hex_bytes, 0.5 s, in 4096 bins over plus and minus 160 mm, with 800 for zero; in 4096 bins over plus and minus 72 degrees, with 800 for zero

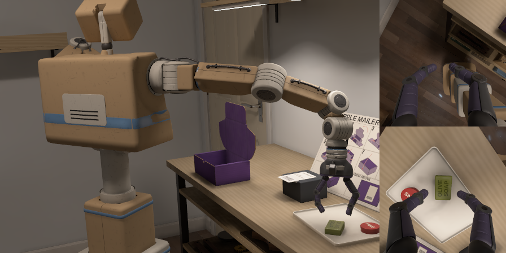R 391 547 1404, -8 98 -16, -90 0 44, 60, tips 0 -39 146, 0 38 147. L -302 443 2131, 19 94 29, 83 0 -56, 24, tips 0 21 146, 0 -20 147. Base. Camera 1458, -1 19 98, 100 6 0

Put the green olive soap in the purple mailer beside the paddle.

7E881A83680080080086F800800800800800800800800800800800800CF6800800800800800800800800800
